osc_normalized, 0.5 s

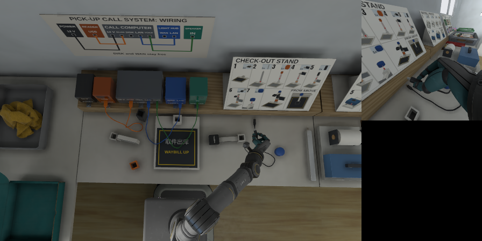R 467 -322 171, 69 15 -71, 22 -98 0, 2, tips 14 28 104, 14 47 105, 5 38 54. Base. Camera 272 22 1314, 22 0 -98, 1 -100 0

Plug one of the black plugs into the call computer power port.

[0.021, -0.146, 0.549, 0.013, -0.135, -0.350, 0.99, 0.002, -0.003, -0.001, 0.000, -0.002, 0.002, 0.000, 0.000, -0.006, 0.000, 0.000, 0.000]
